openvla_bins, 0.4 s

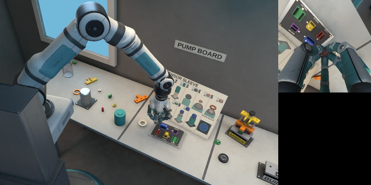R 92 132 1168, -7 74 66, -83 -41 38, 10, tips 0 -14 146, 17 -5 146, 7 11 146, -7 10 145, -15 -5 147. Base. Camera 1754, 6 -74 -67

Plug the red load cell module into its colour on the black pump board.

138 133 132 130 111 112 23 128 128 128 127 127 128 129 128 129 128 128 128 128 128 128 128 128 128
